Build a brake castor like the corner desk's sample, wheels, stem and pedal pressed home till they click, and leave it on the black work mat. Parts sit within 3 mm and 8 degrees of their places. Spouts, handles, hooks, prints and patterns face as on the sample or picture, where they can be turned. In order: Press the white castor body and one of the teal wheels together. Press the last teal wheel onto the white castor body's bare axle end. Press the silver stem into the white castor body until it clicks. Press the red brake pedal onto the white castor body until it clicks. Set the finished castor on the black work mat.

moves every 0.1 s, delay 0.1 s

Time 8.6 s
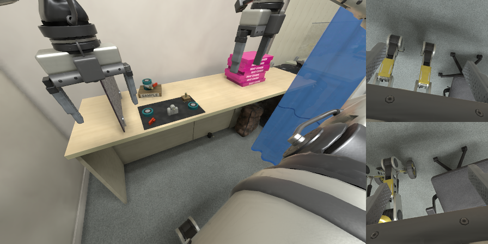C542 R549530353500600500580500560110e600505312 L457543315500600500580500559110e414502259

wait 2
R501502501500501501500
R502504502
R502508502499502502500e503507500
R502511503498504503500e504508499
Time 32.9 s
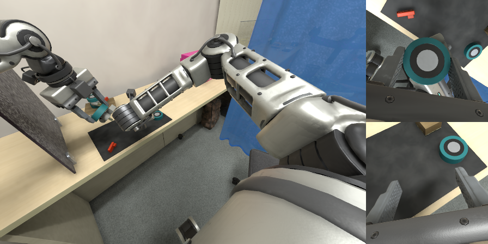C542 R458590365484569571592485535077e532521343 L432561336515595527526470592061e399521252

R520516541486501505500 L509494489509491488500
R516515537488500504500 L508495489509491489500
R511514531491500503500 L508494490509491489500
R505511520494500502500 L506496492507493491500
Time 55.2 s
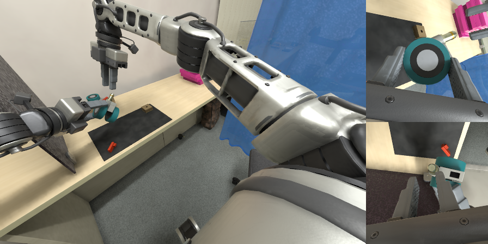C542 R431550360472594482584515448044e506513331 L429562343518541589575436514061e386525231

R486515493500519494500 L507509493496497495500
R487518491501519493500 L508510492496496494500
R489520489501518493500 L509511491496495494500
R490522488501518494500 L509511491495495493500
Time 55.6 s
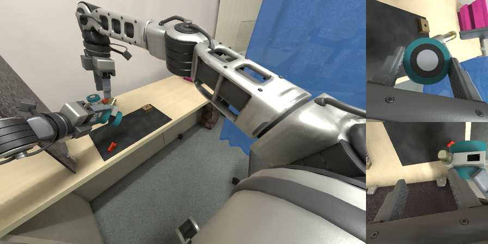C542 R425557356477597490567508426058e500515328 L432566340517545588569431522061e385528231

R493525487500519494500 L509511492495496493500
R494527485500519494500e493504496 L510510492495496494500
R495529484501519493500 L509510491495496494500
R497532482501518493500 L509511491496496493500
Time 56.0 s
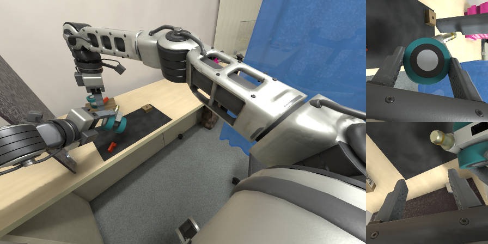C542 R422568350485599496545503411058e497516326 L436571336515550585561428532061e386531232

R498535480500518494500 L509511491496495493500
R500538479500519494500 L510511491495495494500
R501541478500519494500 L510510492495496494500
R502541479500517494500 L509510492496496494500
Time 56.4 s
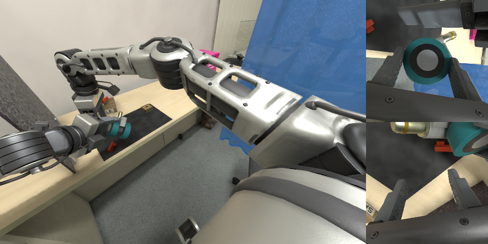C542 R422583342494600499519500402058e494522325 L439575333514555582551425541061e386534232

R503539482500514495500 L509511492496496494500
R502530487501509497500 L507509493496496495500
R501517493500504498500 L505505495497498496500
R500507498 L503503497499499498500
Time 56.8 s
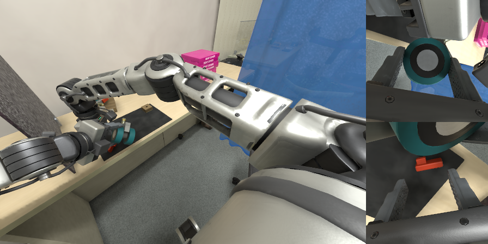C542 R423598335500600500501500400058e492527323 L443580329514559579543424549061e387537233

R500502500500500500500
hold
L500499500500500499500
hold
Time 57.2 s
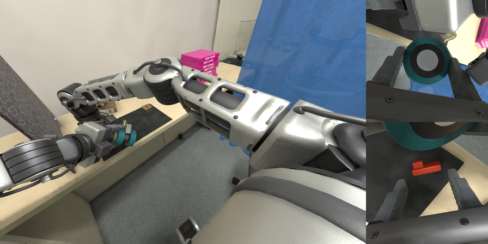C542 R423599335500600500501500400058e492528323 L443580329515559579541424550061e387538233

hold
R501502499
R501504499
R501509499
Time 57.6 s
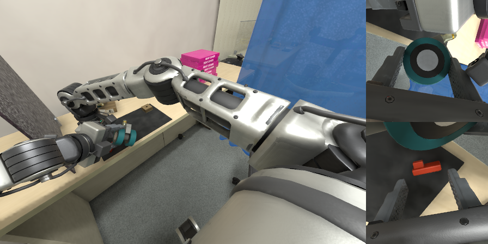C542 R423599335500600500501500400058e492528323 L443580329515559579541423550061e387538233

R501512499
R501514499
R500513500
R500510500
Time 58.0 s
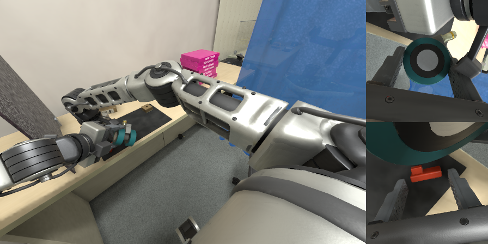C542 R423604334500600500501500400058e492531323 L443580329515559579541424550061e387538233

R500506500
hold
hold
R500500500500500500460
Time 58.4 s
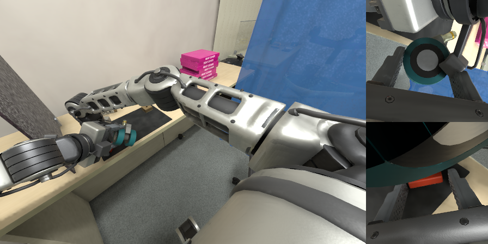C542 R423607334500600500501500400058e491532323 L443580329515559579541424550061e387538233

R500500500500500500460
R500500500500500500460
R500500500500500500490
R500500500500500500490
R500500500500500500490
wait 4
R500495500 L500498500
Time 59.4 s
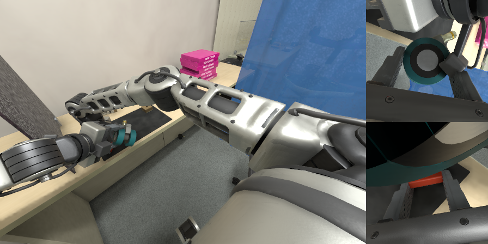C542 R423607334500600500501500400042e491532323 L443580329515559579541424550061e387538233

R500489500 L499497501
R500480502499501502500 L498496503
R499473504497501504500 L496495504
R497470508494501507500 L496494505e500493501
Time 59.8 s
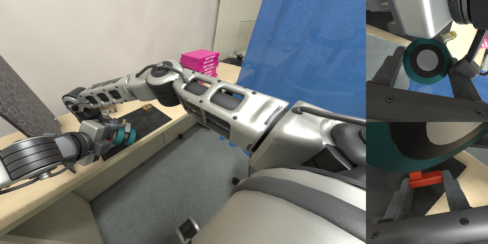C542 R423599335497600498500498400042e494528325 L442579330515559579541423550061e387537233

R496471511491501511500 L496494505e500493501
R496472513489502514500 L496495505e501492503
R497474514488502515500 L496495505e500495501
R497474514487502515500 L496494505
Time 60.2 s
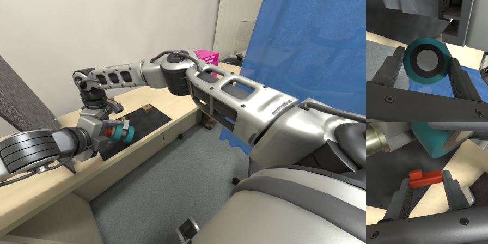C542 R421587340479596484500483401042e502525332 L441577332515560579541424550061e387533234

R497475514487502515500 L495493505
R497477513488503514500 L496494505
R498478513488503515500 L496494505
R499478512488502515500 L496494505
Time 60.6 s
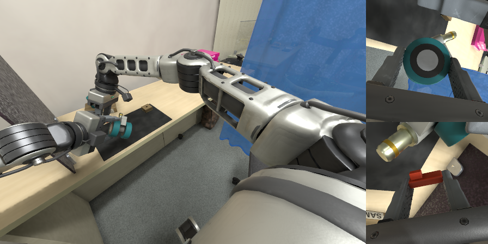C542 R420577346458585468502465406042e510528336 L439575334515560579541424550061e387532234

R499479512488502515500 L496494505
R499480510488502515500 L496494504
R500480510488503515500 L496494504
R501481510488502515500 L496494505
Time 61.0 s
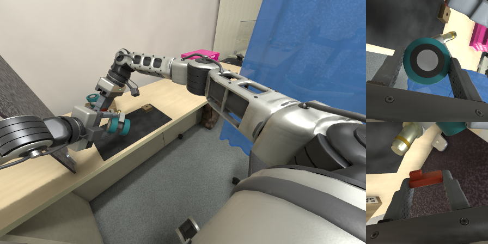C542 R420568351440566456508450414042e515532339 L437572336515559579541424550061e387530235

R502482510488502515500 L496494505
R503483510487502515500 L496494505
R503484509487502515500 L496494505
R503486508488502515500 L496494505
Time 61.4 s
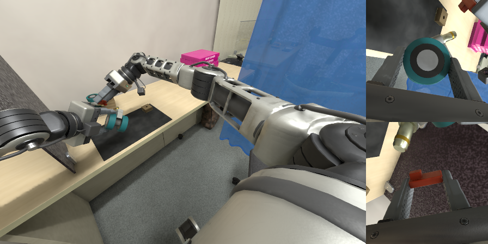C542 R421560355426542448518438424042e518538340 L435570339515559579541424550061e387528235

R504486508488503515500 L495494505
R505487508488503515500 L495494505
R506488508488502515500 L496494505
R506489507488502515500 L496494505
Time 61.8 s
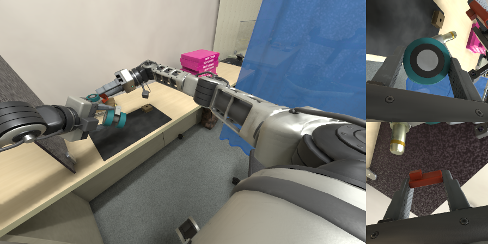C542 R423555359417515446530431435042e521545339 L433568341515559579541424550061e388526236

R507490505488502515500 L496494504
R508492506487502515500 L496494504
R509492506487502515500 L496494505
R509494505488502515500 L496494505
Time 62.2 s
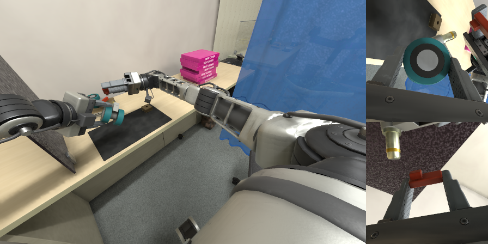C542 R426551362416486448544428447042e522553338 L432566343515560579541424550061e388525237

R510495505488502515500 L496494505
R510496504488502515500 L496494505
R511497503488502515500 L496494505
R512500501488502514500 L496495504
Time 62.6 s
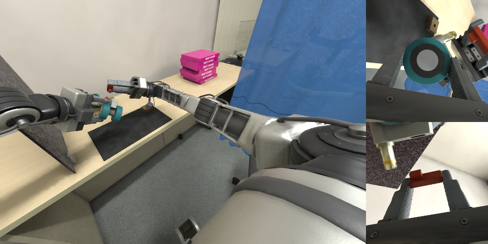C542 R431549364420459456559431458042e522561334 L430563345515560579541424550061e389524238

R512502498488502514500 L497496503
R510504494491502512500 L498497502
R508506491494501508500e509516493
R504505492497500504500
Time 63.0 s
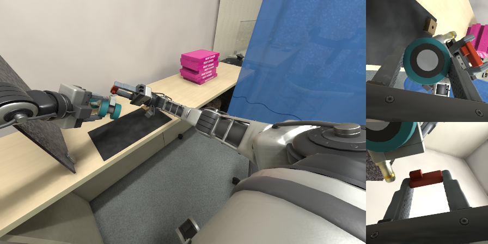C542 R435551362428441465569436466042e525569330 L429562346515559579541424550061e389523238

R501504494
hold
hold
R500500500500500500500
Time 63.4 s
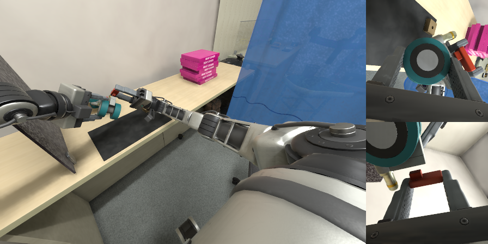C542 R436552360428440465570437466042e526571330 L429562346515559579541424550061e389523238

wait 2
R500499498
R499500496500501500500
R499501496
R500502496
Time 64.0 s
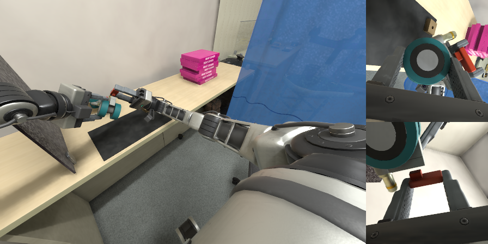C542 R435552359428440466570437466042e527572329 L429562346515559579541424550061e389523238

R500502495
R500503494
R500503494
R500503494
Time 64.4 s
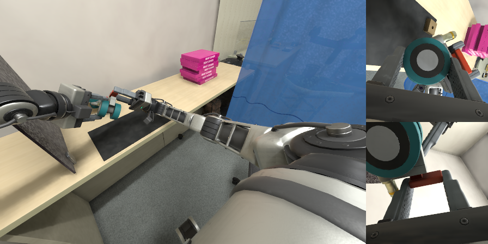C542 R435553357428439466570437466042e528573329 L429562346515559579541424550061e389523238

R500503494
R499504492
R498504490
R497505487 L500497502501499500500
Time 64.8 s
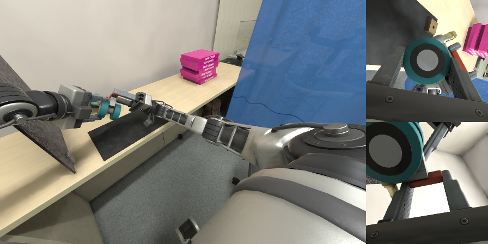C542 R435554355428439467569437465042e530575328 L429563345515560578542424550061e389523237

R497505485
R496506483
R495506482
R494506480
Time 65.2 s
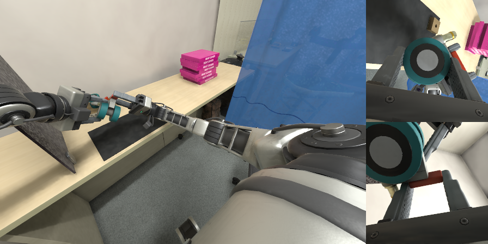C542 R436555354428438469569437465042e531577327 L429564344516561578543425550061e388523237

hold
R495505482
hold
hold
R495503486502497499500
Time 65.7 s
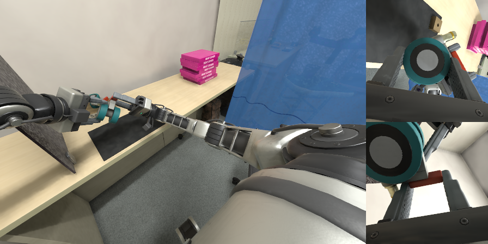C542 R436555353428438470569437465042e532578326 L429564343516562577544425550061e388523236

R495501490
R496499493502498499500
R497499496
R498498500501498499500
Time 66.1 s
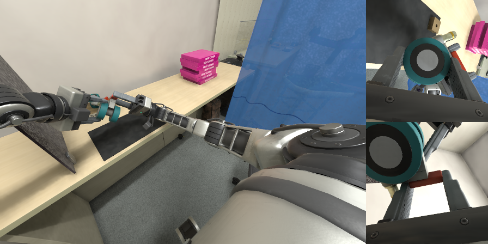C542 R436554354427439469569436465042e531576327 L429563344516561578543425550061e388523237

R499497503
R499497505
R499497506
R500497505
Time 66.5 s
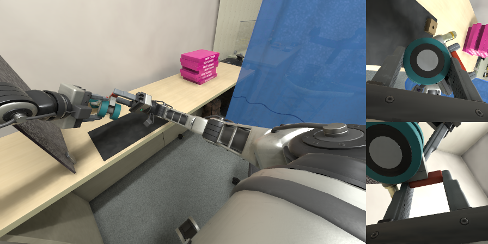C542 R435553356428439466569436466042e529574328 L429562346515560579541424550061e389523238

hold
hold
hold
R500499502499502500510
R500499502499502500508
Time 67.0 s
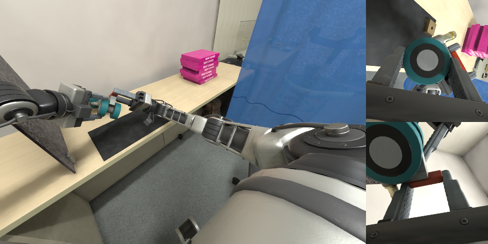C542 R435553356428440467569436466048e529574328 L429562346515559579541424550061e389523238

hold
hold
R502502501500500500500
R506505503
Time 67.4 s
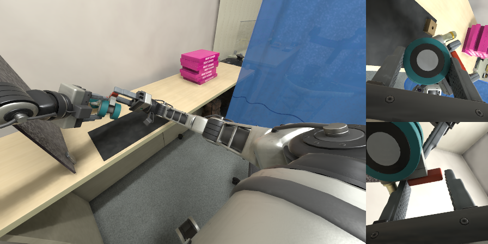C542 R436553357427439468569436466050e530574328 L429562346514560579541424550061e389523238

R512509507
R518512511
R518511513 L500500500
R513506513 L500502501500500502500e502495503
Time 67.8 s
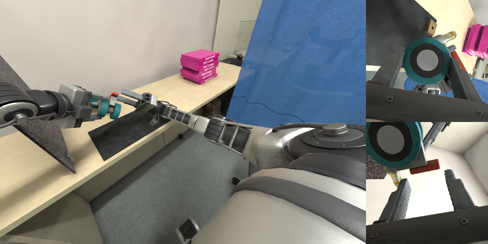C542 R442558361427440468568436466050e531574329 L429562346514560579541424550061e389523238

R507501509 L500506502498501506500e505494508
L501510504496501510500
L501515506494501514500
R500499500 L501516507494501516500
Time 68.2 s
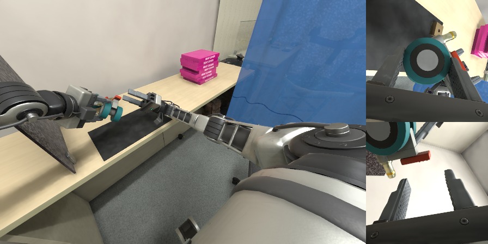C542 R444558363427440468569436466050e531573329 L429567348507566575552433553061e392521243

L500517507493502517500
L500518507493502518500
L500517508493502518500
L500516508494501518500
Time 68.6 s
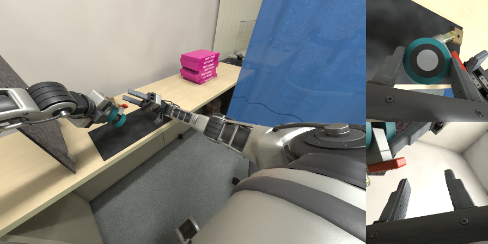C542 R444558364427440468569436466050e531573329 L429575351490573568568455558061e400519253

L500516507494501517500
L501516507493502517500
L500517507493502517500
L500519507493501517500
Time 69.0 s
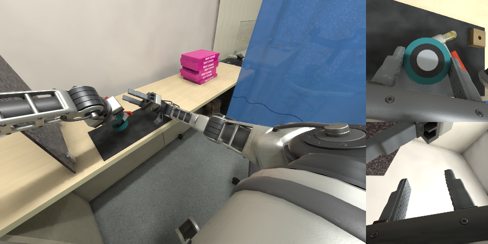C542 R444558363427440468569436466050e531573329 L429582354472575561578481559061e409519262

L500520506494501515500
L501521505496501512500
L500519502498501507500
L500515501499501503500
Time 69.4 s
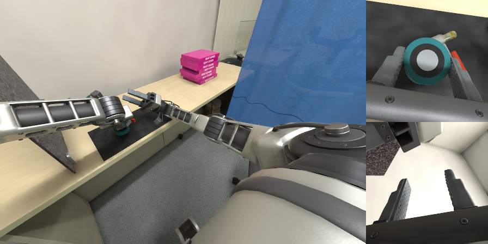C542 R444558363427440468569436466050e531573329 L429591356460573556581499559061e418523268

L500511500
L501507500
L500503500
L500501500
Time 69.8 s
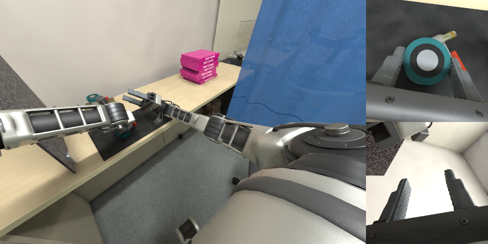C542 R444558363427440468569436466050e531573329 L429595357460573556581500559061e418525269

L500501500
hold
hold
L500500500500500500518
hold
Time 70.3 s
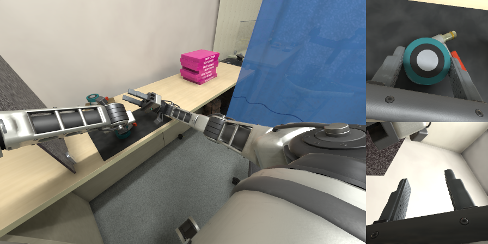C542 R444558364427440468569436466050e531573329 L429595357460573556581500559070e418526269

hold
hold
L501498498
L503493496
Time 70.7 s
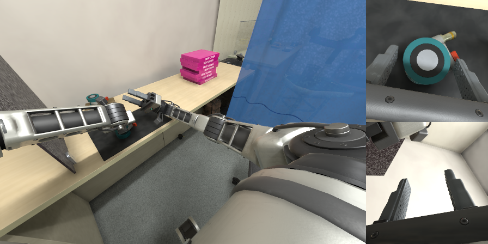C542 R444558363427440468569436466050e531573329 L429595356460573556581500559079e418525268

L505483492
L509474488
L511468485
L512466484
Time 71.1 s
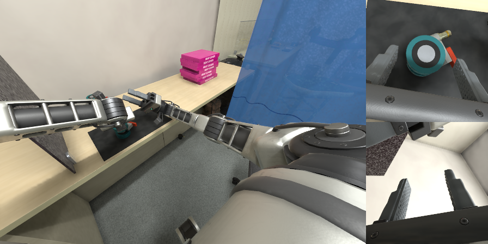C542 R444558363427440468569436466050e531573329 L433585352460573556581500559079e416518266

L510471486
L506480490
L504489495
hold
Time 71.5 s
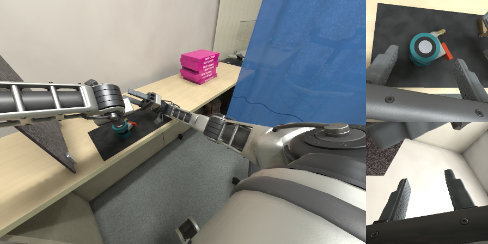C542 R444558363427440468569436466050e531573329 L436575347460573556581500559079e415511264

hold
hold
hold
hold
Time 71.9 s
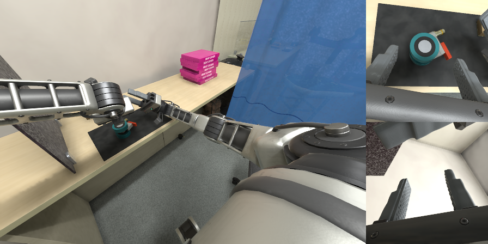C542 R444558363427440468569436466050e531573329 L436575347460573556581500559079e415511264

hold
hold
hold
hold
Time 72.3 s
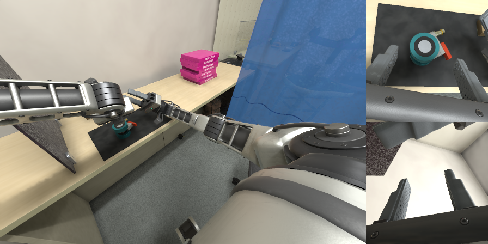C542 R444558363427440468569436466050e531573329 L436575347460573556581500559079e415511264

done
